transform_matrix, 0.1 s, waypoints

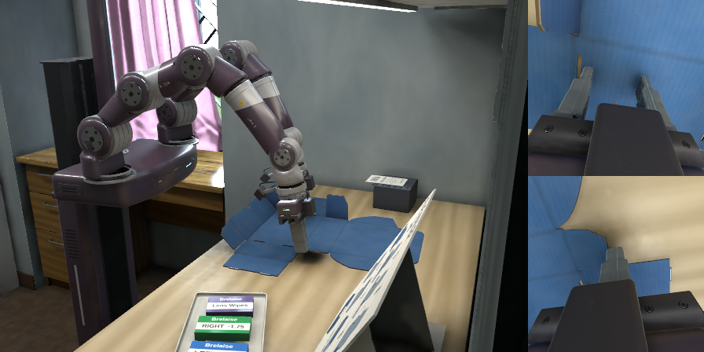R 562 -187 44, 18 -2 -98, -9 -100 1, 0. L 511 62 18, 22 -1 -98, -7 -100 0, 59. Base. Camera 797 -1186 535, -29 91 -30, 95 30 -2
right matrix: 0.980 -0.093 0.178 0.562 -0.090 -0.996 -0.024 -0.187 0.179 0.008 -0.984 0.044; gripper: 0.000
left matrix: 0.974 -0.070 0.217 0.511 -0.069 -0.998 -0.013 0.062 0.217 -0.002 -0.976 0.018; gripper: 0.059
base: 0.000 0.000 0.000

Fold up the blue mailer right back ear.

right matrix: 0.982 -0.077 0.171 0.566 -0.076 -0.997 -0.011 -0.143 0.171 -0.002 -0.985 0.071
left matrix: 0.974 -0.073 0.214 0.510 -0.072 -0.997 -0.013 0.062 0.214 -0.003 -0.977 0.012; gripper: 0.060
base: 0.001 0.000 0.001
